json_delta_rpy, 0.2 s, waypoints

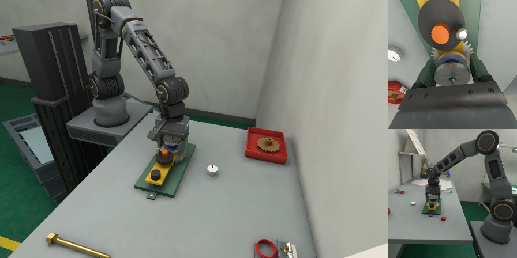R 430 -212 64, 0 0 -100, -100 0 0, 68. Base. Camera 621 -750 482, -19 83 -53, 97 25 5

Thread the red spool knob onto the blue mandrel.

{"arm": {"position": {"x": -0.7, "y": 2.1, "z": 35.9}, "grip": 0.45}}
